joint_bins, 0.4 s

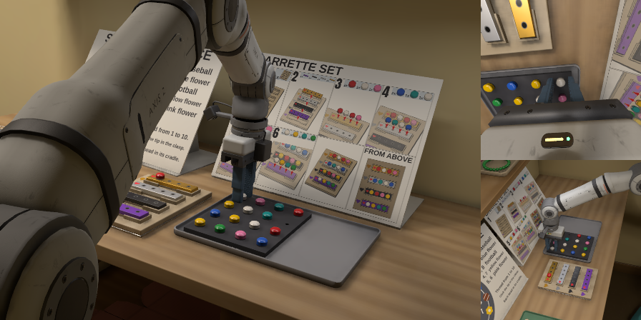R joints -39 59 59 0 62 104, 611 441 25, -1 0 -100, 91 42 -1, 29. Torso joints 443. Camera -9 -343 419, 58 75 -31, 80 -59 8

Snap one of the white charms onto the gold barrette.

128 128 128 128 128 128 0 128
